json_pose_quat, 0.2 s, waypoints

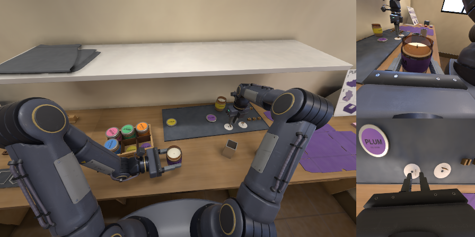R 528 -406 52, 0 0 -100, 10 -99 0, 20. L 318 -37 103, 16 -98 -14, -99 -16 0, 66. Base. Head -8 46. Camera 53 -12 635, 68 -9 -73, -13 -99 0
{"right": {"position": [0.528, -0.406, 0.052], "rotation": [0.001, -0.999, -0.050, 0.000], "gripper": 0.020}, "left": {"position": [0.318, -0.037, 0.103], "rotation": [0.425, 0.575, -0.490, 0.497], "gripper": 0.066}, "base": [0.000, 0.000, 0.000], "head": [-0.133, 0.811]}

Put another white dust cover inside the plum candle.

{"right": {"position": [0.528, -0.406, 0.048], "rotation": [0.001, -0.999, -0.053, 0.000]}, "left": {"position": [0.318, -0.037, 0.104], "rotation": [0.426, 0.574, -0.490, 0.498], "gripper": 0.056}, "head": [-0.131, 0.811]}
